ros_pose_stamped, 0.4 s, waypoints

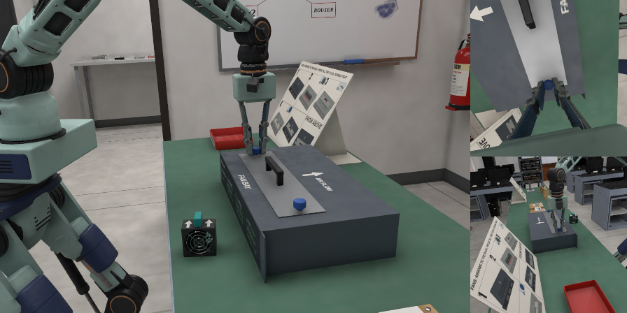R 534 162 25, 0 -1 -100, -94 -35 0, 20. Camera 657 -832 332, -17 93 -32, 99 16 -4
pose: {position: {x: 0.5339, y: 0.1615, z: 0.0248}, orientation: {x: 0.822, y: -0.569, z: 0.004, w: 0.001}}
gripper: {position: 0.0200}

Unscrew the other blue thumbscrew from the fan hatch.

pose: {position: {x: 0.5357, y: 0.1604, z: 0.0238}, orientation: {x: 0.986, y: -0.168, z: 0.004, w: 0.006}}
gripper: {position: 0.0104}
